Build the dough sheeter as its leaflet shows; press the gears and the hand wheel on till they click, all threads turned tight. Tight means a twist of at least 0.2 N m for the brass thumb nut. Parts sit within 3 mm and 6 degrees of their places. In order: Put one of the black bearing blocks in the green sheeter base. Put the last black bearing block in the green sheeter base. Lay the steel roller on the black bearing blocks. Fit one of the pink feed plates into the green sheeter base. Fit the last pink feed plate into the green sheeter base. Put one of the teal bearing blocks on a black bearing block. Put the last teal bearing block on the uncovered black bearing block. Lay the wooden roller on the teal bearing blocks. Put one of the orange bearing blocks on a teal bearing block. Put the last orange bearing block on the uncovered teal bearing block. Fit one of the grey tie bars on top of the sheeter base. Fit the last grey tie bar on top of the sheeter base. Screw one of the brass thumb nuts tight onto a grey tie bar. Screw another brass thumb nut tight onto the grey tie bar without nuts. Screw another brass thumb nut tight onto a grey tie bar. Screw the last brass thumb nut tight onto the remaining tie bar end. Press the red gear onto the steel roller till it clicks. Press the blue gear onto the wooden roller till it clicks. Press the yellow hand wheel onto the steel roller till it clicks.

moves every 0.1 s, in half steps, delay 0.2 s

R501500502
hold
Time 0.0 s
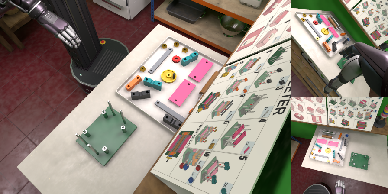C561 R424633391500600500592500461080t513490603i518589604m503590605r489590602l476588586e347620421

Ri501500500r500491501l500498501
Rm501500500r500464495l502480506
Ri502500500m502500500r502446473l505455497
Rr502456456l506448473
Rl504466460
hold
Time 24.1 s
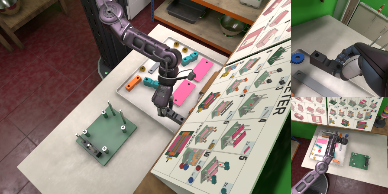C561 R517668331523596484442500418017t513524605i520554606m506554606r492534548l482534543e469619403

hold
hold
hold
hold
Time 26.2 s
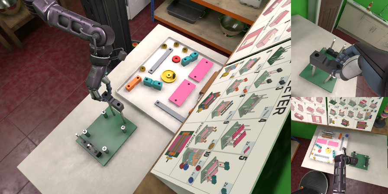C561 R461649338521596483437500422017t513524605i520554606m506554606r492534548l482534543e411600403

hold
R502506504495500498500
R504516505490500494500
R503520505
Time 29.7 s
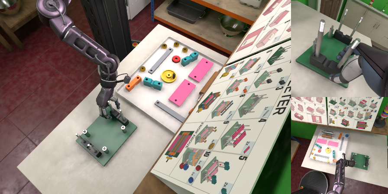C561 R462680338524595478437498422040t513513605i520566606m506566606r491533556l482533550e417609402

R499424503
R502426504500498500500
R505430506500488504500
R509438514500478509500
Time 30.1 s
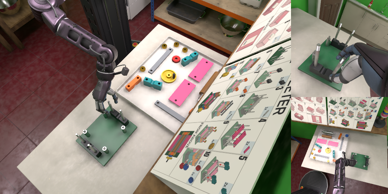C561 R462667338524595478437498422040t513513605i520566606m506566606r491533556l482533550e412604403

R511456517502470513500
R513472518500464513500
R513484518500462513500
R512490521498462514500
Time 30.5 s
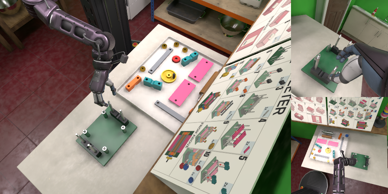C561 R463656341521596482450495413040t513513605i520566606m506566606r491533556l482533550e409601405

R512492521497464512500
R514492520495464513500
R514490520495464513500
R514490520495462513500
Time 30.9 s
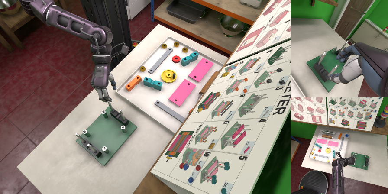C561 R466654345515598486478489403040t513513605i520566606m506566606r491533556l482533550e406600406

R512490521494462512500
R512492521493462512500
R513492523492464511500
R513490523492464511500
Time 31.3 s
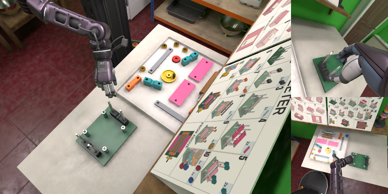C561 R468653348511598485502485401040t513513605i520566606m506566606r491533556l482533550e402599408

R512490521492464511500
R512492521491466509500
R509494514494478505500
hold
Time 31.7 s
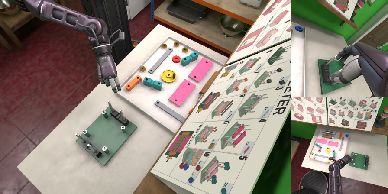C561 R470651352507598482528481406040t513513605i520566606m506566606r491533556l482533550e400598410

R501500502500498500500
R501500502
R501500502
hold
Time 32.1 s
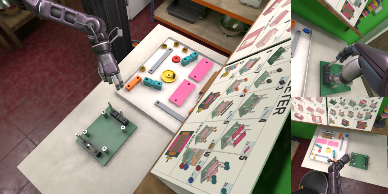C561 R471651353507598481535479409040t513513605i520566606m506566606r491533556l482533550e399598410

hold
R503500501
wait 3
B500499504
B499497514
B499494528
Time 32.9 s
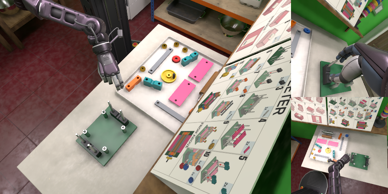C561 R472651353507598481535479409040t513513605i520566606m506566606r491533556l482533550e399598410

B498491542
R502500499 B498489554
B498487564
B498486570
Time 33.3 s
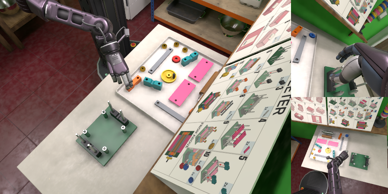C561 R484651353509598481543479412040t513513605i520566606m506566606r491533556l482533550e409598402

B497485574
B497485574
B498485572
B498487565
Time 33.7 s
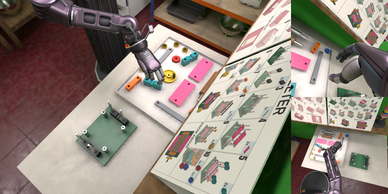C561 R517651360513598484563479425040t513513605i520566606m506566606r491533556l482533550e430598391

B498489555
B498491543
B499494529
B500497515
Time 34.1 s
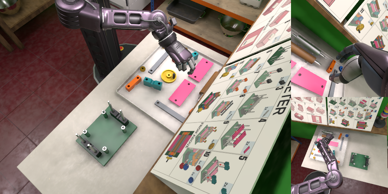C561 R539651369516598486574479436040t513513605i520566606m506566606r491533556l482533550e448598385

hold
hold
R516512501 B500500500
R537528498
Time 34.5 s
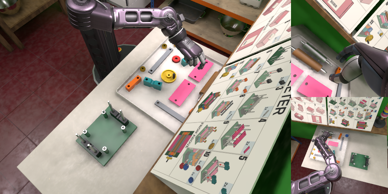C561 R542651371516598487576479438040t513513605i520566606m506566606r491533556l482533550e451598384

R558546496
R573554496
R581560497
R582562496
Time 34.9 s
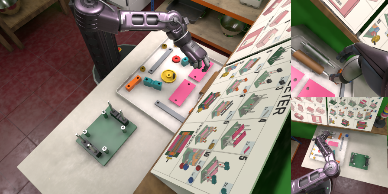C561 R553659370516598487576480439040t513513605i520566606m506566606r491533556l482533550e462602384

R580562495
R575560495
R558554492
R538546491
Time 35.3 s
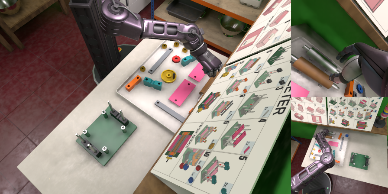C561 R569671369516598487576480439040t513513605i520566606m506566606r491533556l482533550e479611389

R516528492
hold
hold
R499498503
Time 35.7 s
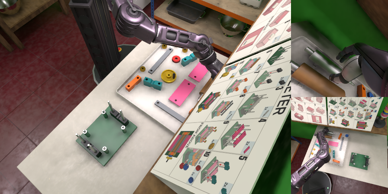C561 R574678367516598487576479439040t513513605i520566606m506566606r491533556l482533550e486615392

hold
R505504497
R513514489
R522528485
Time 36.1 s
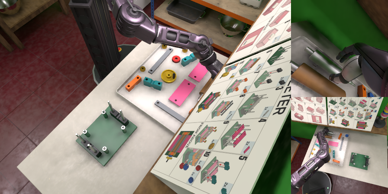C561 R575679366516598487576479439040t513513605i520566606m506566606r491533556l482533550e486616392

R527542482
R523546484499500498500e544524532
R514542491
R505528496
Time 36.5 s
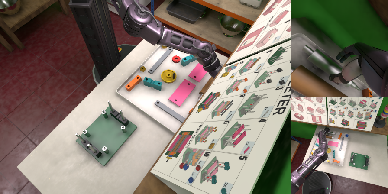C561 R579686363516598487576479439040t513513605i520566606m506566606r491533556l482533550e494620397

R498514501
hold
hold
hold
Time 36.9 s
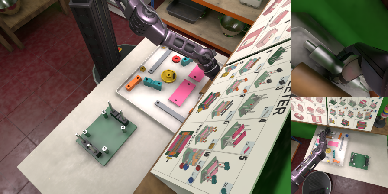C561 R580690363517598487576479439040t513513605i520566606m506566606r491533556l482533550e496622400

hold
hold
R496498502
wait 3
Rt500506500i500494500m500494500
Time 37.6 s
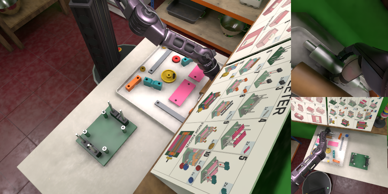C561 R580690362517598487576479439040t513513605i520566606m506566606r491533556l482533550e496622399

hold
Ri500494500m500494500
Rt499500500i500499500
Rt500508498i499496499m500495498r500501499
Rt501517496i499492498m499492497r501500497l501500498
Rt502523493i499489497m499489496
Rt502522494
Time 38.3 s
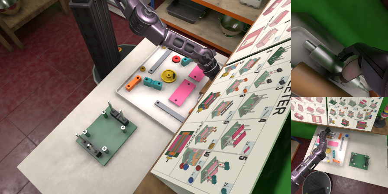C561 R580690362517598487576479439031t513517605i520561605m506561606r491534555l482533550e496622399

R497484504t502522494i499489498r500500498l500500498
R494460505r500500498
R486438511r500500498l500500498
R473430522r500500498l500500498
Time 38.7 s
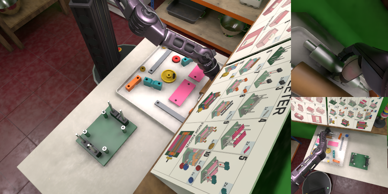C561 R579688363516598487576479439030t513517605i520560605m505560605r492533552l482533547e495621398

R450430526
R428436521r500500498l500501498
R408444511
R395452504
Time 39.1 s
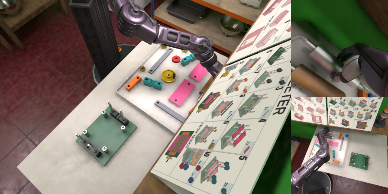C561 R571675366517598486576478439030t513517605i520560606m505560605r492533550l482534545e482613390

R387456501r499501498l500501499
R385458500
R385458500
R386458499
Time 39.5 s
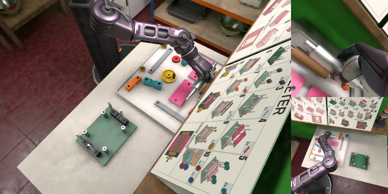C561 R546666366517598486576478439030t513517605i520560606m505560605r491534548l482535543e461604384

R387458501
R385460500t501522494r500501499e396446519
R386460499
R386460499501502502500
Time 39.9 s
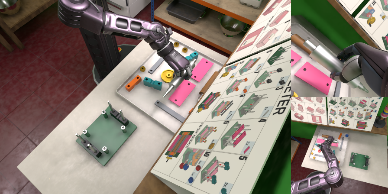C561 R524659366517598486576478439030t513517605i520560606m505560605r491535547l482535543e440593386

R386460499
R389460500
R398462501
R415468499
